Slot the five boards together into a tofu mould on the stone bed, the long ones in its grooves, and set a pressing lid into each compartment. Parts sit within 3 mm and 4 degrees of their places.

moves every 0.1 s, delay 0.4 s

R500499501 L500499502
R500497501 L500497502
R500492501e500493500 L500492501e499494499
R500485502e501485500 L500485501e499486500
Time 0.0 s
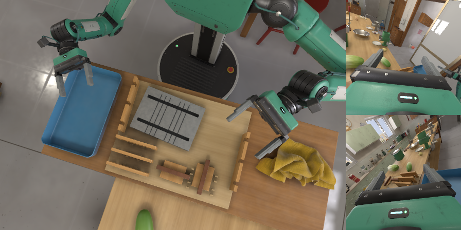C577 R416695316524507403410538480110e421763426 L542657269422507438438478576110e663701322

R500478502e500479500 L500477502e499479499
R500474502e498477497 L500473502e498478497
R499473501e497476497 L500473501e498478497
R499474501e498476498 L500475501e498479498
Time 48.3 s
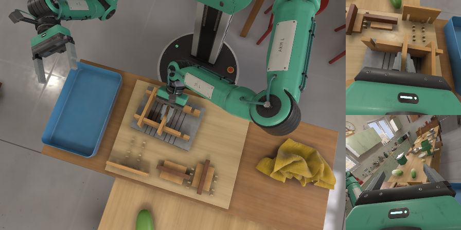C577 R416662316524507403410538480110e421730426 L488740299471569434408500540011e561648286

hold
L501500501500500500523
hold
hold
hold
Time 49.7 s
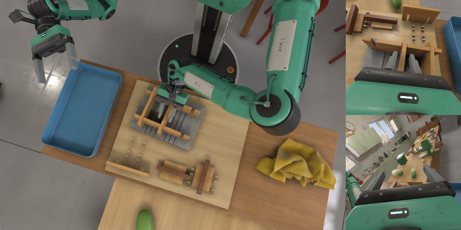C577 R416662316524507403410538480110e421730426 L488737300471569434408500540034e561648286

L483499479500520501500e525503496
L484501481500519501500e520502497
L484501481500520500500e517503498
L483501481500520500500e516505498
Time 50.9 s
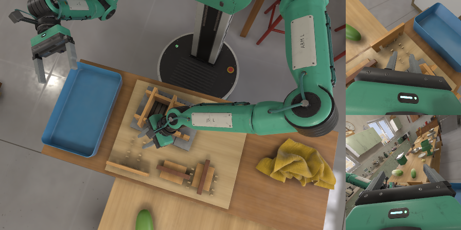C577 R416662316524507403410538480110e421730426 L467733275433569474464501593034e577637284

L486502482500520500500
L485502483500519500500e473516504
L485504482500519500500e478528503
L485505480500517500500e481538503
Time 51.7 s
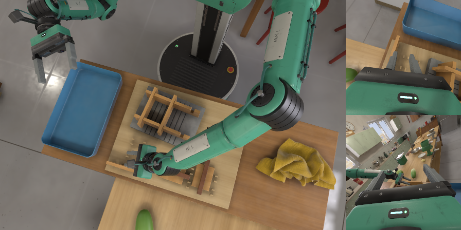C577 R416663316524507403410538480110e421730426 L454736259430570513519501598034e557636288

L499500499
hold
Le501509500
hold
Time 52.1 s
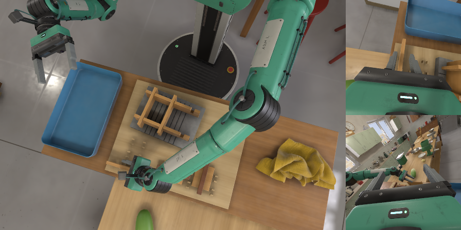C577 R415662316524507403410538480110e421730426 L448739253432570520529500596034e550650290

hold
hold
hold
hold
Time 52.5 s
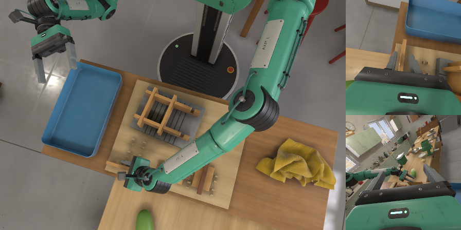C577 R416662316524507403410538480110e421730426 L448739252432570520529501596034e550652290

hold
L497506502500501500500
L494513504e492523506
L494519504e493530507
L499519501e496529506
L501516501
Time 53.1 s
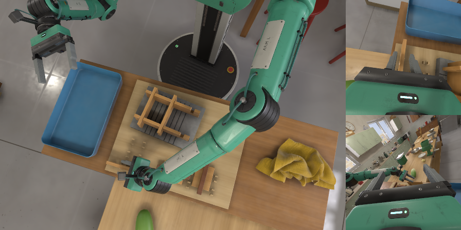C577 R416662316524507403410538480110e421730426 L448739252432570520529501596034e551652290

L502509501
L501503500
L501501501
hold
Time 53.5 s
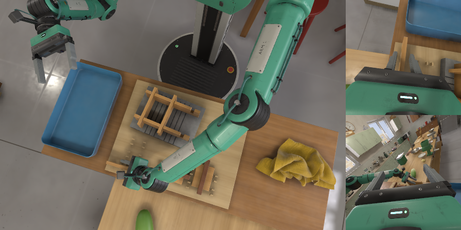C577 R415662316524507403410538480110e421730426 L446747253432571521529500596034e549662292

hold
hold
L501499501500500501466
hold
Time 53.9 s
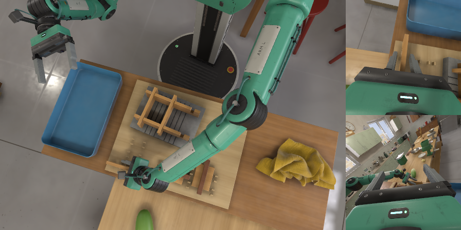C577 R416662316524507403410538480110e421730426 L446749253432570521529500596034e548665292

L502499501
hold
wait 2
L501492501
L501482501
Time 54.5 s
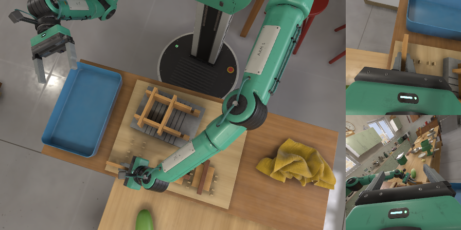C577 R416662316524507403410538480110e421730426 L446749253432570521529500596012e548665292

L505470502500497500500
L510459506500493500500
L516456509500488500500
L520464512500484499500
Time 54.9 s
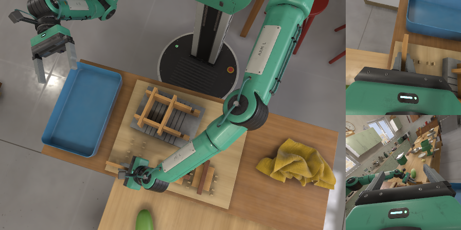C577 R416662316524507403410538480110e421730426 L446748253431570521529501596011e548665292

L523475514500481500500
L524482515501480500500
L526485516501480500500
L526488516500480500500
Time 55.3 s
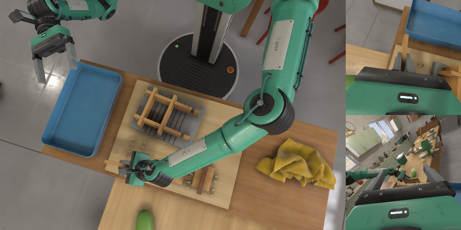C577 R416662316524507403410538480110e421730426 L450732255429570511517501599011e558648287

L527490516500480500500
L528492516500480499500e498467510
L529493516500480499500e502477507
L530495517500480499500e507485504
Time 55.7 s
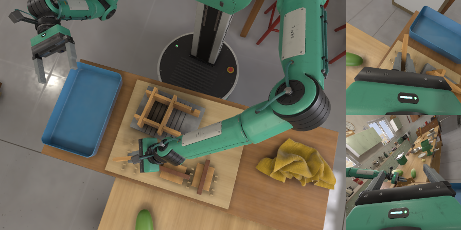C577 R416662316524507403410538480110e421730426 L460725261429570491488500599011e567628287

L530496517500480500500e509492501
L530496517500480500500e513499498
L530495517500480500500e519508495
L530496518500480500500e522516492
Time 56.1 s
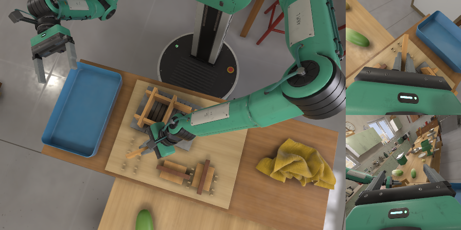C577 R416662316524507403410538480110e421730426 L471722268435570471460500591011e568614290

L530496518500480500500e523522491
L529496517500480500500e523527490
L531496518500480500500e522532491
L533496520500480500500e520533492
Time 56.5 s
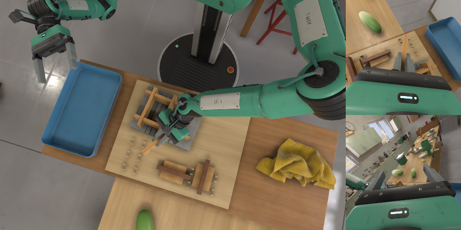C577 R416663316524507403410538480110e421730426 L483720275446570453435500576011e574613290

L535498522500483500500e516530495
L535500524499487500500
L527503519499492501500
L515509510e507517498
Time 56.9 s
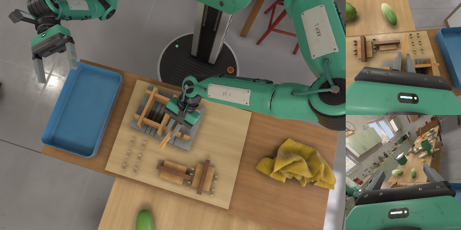C577 R416662316524507403410538480110e421730426 L496719282461570440416500554011e584623286

L504510503e505518498
L501507500e504516499
Le504511500
hold
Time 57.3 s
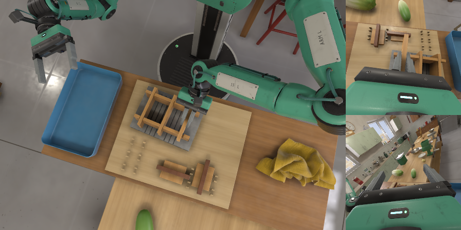C577 R416662316524507403410538480110e421730426 L508720290471569434408499540011e590632284

hold
L500499501
hold
hold
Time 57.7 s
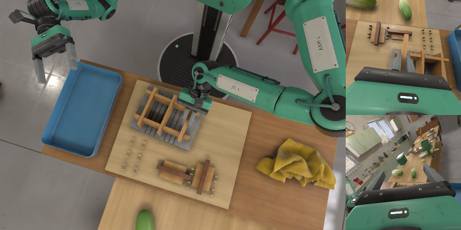C577 R416663316524507403410538480110e421730426 L509723290471569434408500539011e592638283

hold
hold
hold
L500499502
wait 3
L502502501
L502505501
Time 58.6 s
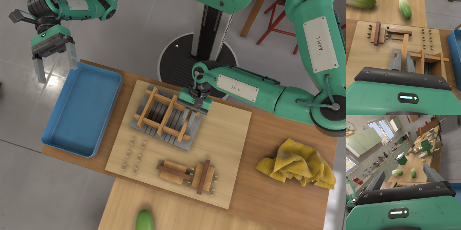C577 R416662316524507403410538480110e421730426 L508723291471569434408499540011e592639283

L501507501
L500507501
L501511501
L501514500
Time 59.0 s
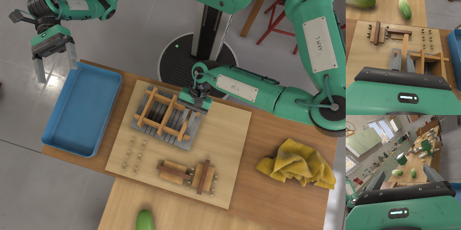C577 R416662316524507403410538480110e421730426 L508723291471569434408500540011e592639283

L501515500
L500514501
L501512502
Re500500500 L501510501e503515500
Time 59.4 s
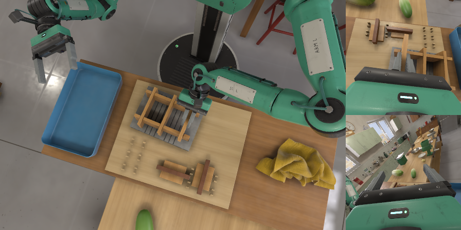C577 R416662316524507403410538480110e421730426 L509728291471569434408500540011e591642283

L501512501e506521501
L501514501e505521501
L501515501
L500515501
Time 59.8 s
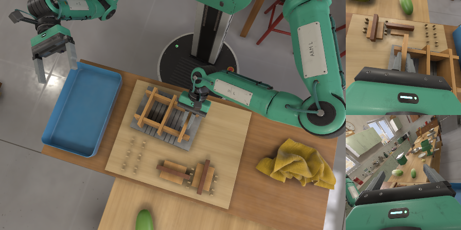C577 R416662316524507403410538480110e421730426 L508733291471569434408500540011e590646283

L500511501
L501508501
hold
hold
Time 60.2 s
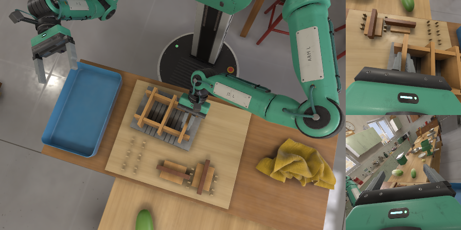C577 R416662316524507403410538480110e421730426 L509740291471569434408500540011e592654283

L500499501
hold
hold
hold
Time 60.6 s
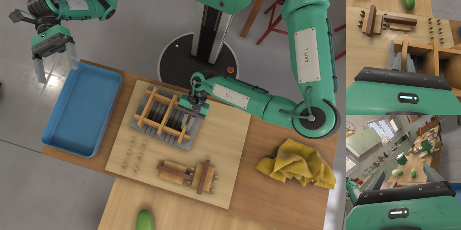C577 R416662316524507403410538480110e421730426 L509743291471569434408500540011e591657284

L501499501500500500523
hold
hold
hold
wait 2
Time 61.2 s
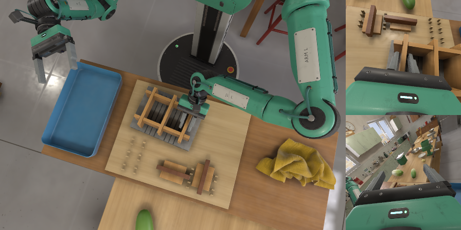C577 R416662316524507403410538480110e421730426 L509743291471569434408500539034e591657284

L501491503
L503482504
L508473499
L513471490501499500503
L517479474501498500500
L520491460501497499500e532480504
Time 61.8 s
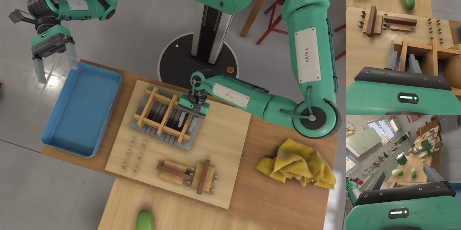C577 R416662316524507403410538480110e421730426 L509740291471569434408500540034e591656283

L521502453501497499500e532489505
L520505452501497500500e533505508
L520509453501497499500e528509507
L519510453501496499503e520505506
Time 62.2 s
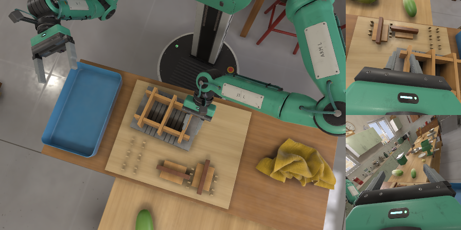C577 R416662316524507403410538480110e421730426 L514731284473570434407499538037e600648284

L516512454501496500500e510501503
L514517458502497500500e503503501
L511519465501498500500e499507500
L507519472500498500500
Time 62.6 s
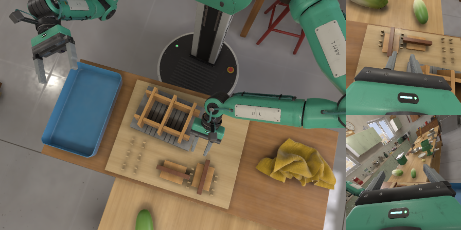C577 R416662316524507403410538480110e421731426 L522734264477572434406500534037e613648287

L503516483
L501512492
L500505498
L500501500
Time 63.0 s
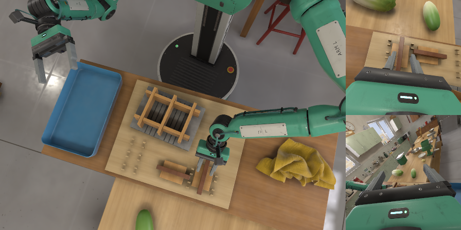C577 R416662316524507403410538480110e421731426 L527742247480573435404500530040e616649287

hold
hold
L500500501
hold
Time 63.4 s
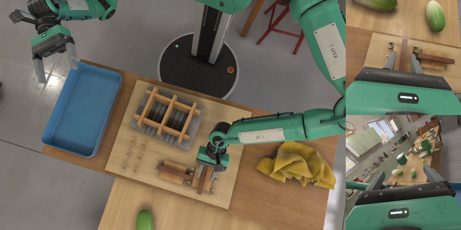C577 R416662316524507403410538480110e421730426 L528746243480573435404500529040e614652287

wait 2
L499505497
L498511493500500499500
L498516494
L499517498
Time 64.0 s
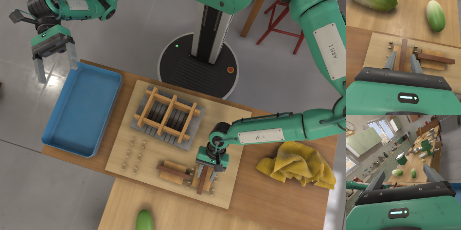C577 R416662316524507403410538480110e421730426 L528746243480573435404500529040e614652287

L500515501
L500508501
L501504501
hold
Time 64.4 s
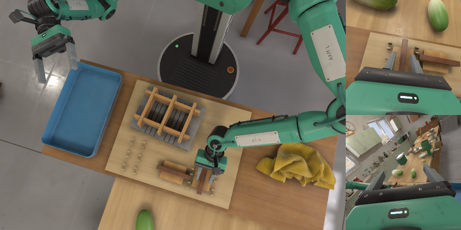C577 R416662316524507403410538480110e421730426 L527752241481573435404501529040e611654286

hold
hold
hold
L500499501500500500460
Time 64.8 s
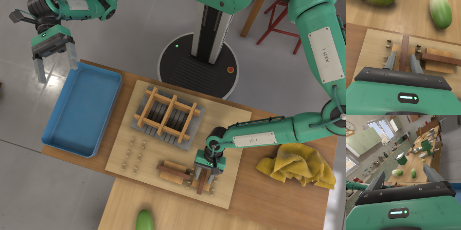C577 R416662316524507403410538480110e421730426 L527755241481573435404501529040e610658286

hold
hold
L501499501
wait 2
L500494501
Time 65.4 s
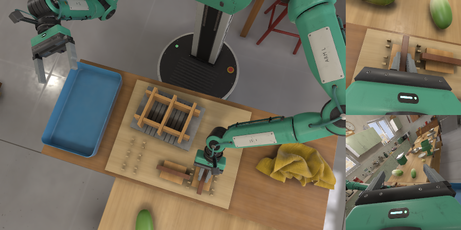C577 R416662316524507403410538480110e421730426 L527755241481573435404501529017e610658286

L500484501
L499471503
L498459508500501500500
L493454517e505473500
L487455528500502500500
L482464537500503500500
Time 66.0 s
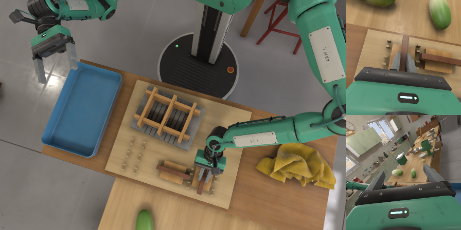C577 R416662316524507403410538480110e421730426 L527753241481573435404501529017e611656286

L480472544500503500500
L478479547500503500500
L477484549500503500500
L476487550500503500500
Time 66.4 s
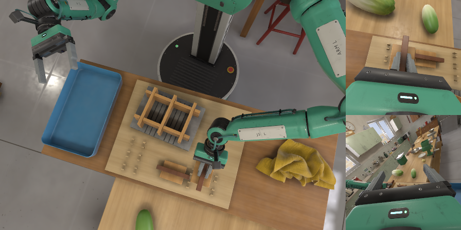C577 R416662316524507403410538480110e421730426 L524736247480573435405500530017e614646287

L477489550500503500500e468499494
L477492550e463502494
L477494551500502500500e459505495
L479500547500502500500e460508496
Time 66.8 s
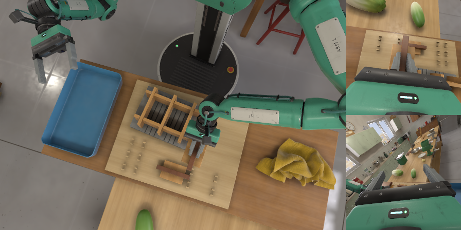C577 R416662316524507403410538480110e421730426 L515727266477573436406500535017e608643285

L483507538
L489513526500501501500
L495513512
L500510503
